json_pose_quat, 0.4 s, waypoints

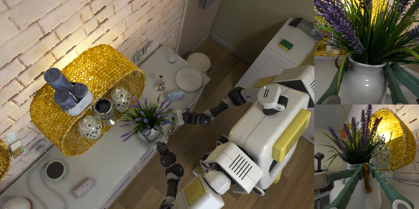R 533 241 964, 55 72 42, 79 -61 1, 12. L 556 328 961, 96 -26 6, -26 -97 -1, 110. Camera 253 629 2285, 25 -30 -92, -71 -70 4
{"right": {"position": [0.533, 0.241, 0.964], "rotation": [0.370, -0.481, -0.238, -0.758], "gripper": 0.012}, "left": {"position": [0.556, 0.328, 0.961], "rotation": [0.094, 0.679, -0.093, 0.722], "gripper": 0.110}}

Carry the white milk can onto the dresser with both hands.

{"right": {"position": [0.535, 0.239, 0.952], "rotation": [0.367, -0.473, -0.240, -0.764], "gripper": 0.000}, "left": {"position": [0.554, 0.326, 0.952], "rotation": [0.100, 0.669, -0.096, 0.731], "gripper": 0.092}}
